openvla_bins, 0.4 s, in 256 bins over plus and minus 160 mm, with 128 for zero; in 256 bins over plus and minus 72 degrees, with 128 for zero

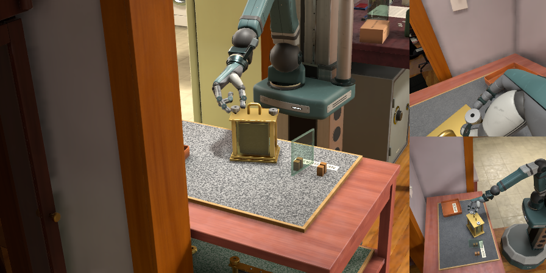R 86 -85 1869, 33 87 -37, -94 27 -21, 16, tips 16 26 124, 15 69 125, 7 43 73. Base. Camera 897, -5 -90 -43

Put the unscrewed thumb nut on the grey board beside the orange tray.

128 128 127 137 121 129 20 128 130 128 128 124 128 128 128 128 128 128 128
